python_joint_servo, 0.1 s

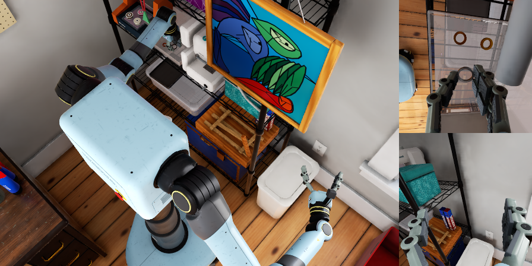R joints -19 51 88 -17 36 -112, 459 -424 1015, 85 52 -10, 51 -85 -12, 104. L joints 34 20 63 15 -89 -95, 569 436 915, 14 6 -99, 99 7 15, 25. Torso joints 579. Camera -188 -503 2333, 31 34 -89, 68 -73 -4
right.servo_j([-0.340, 0.897, 1.528, -0.299, 0.634, -1.951])
right.gripper.move(0.104)
left.servo_j([0.587, 0.358, 1.093, 0.261, -1.545, -1.663])
left.gripper.move(0.025)
torso.move(0.579)

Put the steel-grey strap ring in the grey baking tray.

right.servo_j([-0.341, 0.897, 1.529, -0.298, 0.633, -1.952])
left.servo_j([0.474, 0.372, 1.260, 0.293, -1.446, -1.555])
left.gripper.move(0.020)
